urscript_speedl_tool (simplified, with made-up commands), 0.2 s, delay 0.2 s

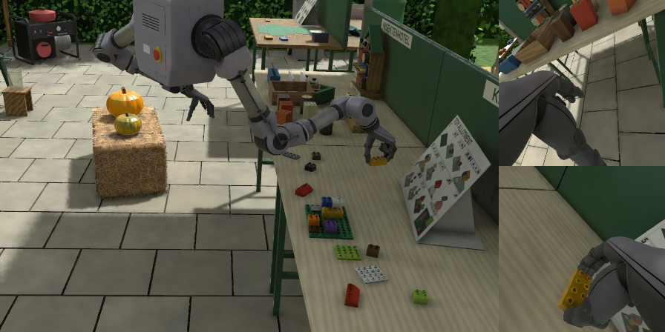R 479 730 1760, 0 100 0, 94 0 35, 57, tips 15 10 124, 24 83 125, 5 82 125, -12 42 56, -28 40 51. L -186 793 2316, 0 100 0, -84 0 -54, 96, tips 15 12 123, 26 -105 124, 5 -106 125, -16 -106 122, -40 -102 103. Base. Camera 819, 2 40 91, 100 -4 0

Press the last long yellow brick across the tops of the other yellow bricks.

right: speedl(in_tool([-0.235, -0.050, 0.002, -0.01, 0.02, 0.46]), a=5)
right: rq_move(141)
right: set_thumb([0.000, 0.000, 0.000])
right: set_index([0.000, 0.000, 0.000])
right: set_middle([0.000, 0.000, 0.000])
right: set_ring([0.000, 0.000, 0.000])
right: set_little([0.000, 0.000, 0.000])
left: speedl(in_tool([0.000, 0.000, 0.000, 0.00, 0.00, 0.00]), a=5)
left: rq_move(0)
left: set_thumb([0.000, 0.000, 0.000])
left: set_index([0.000, 0.000, 0.000])
left: set_middle([0.000, 0.000, 0.000])
left: set_ring([0.000, 0.000, 0.000])
left: set_little([0.000, 0.000, 0.000])
set_base([0.000, 0.000, 0.00])
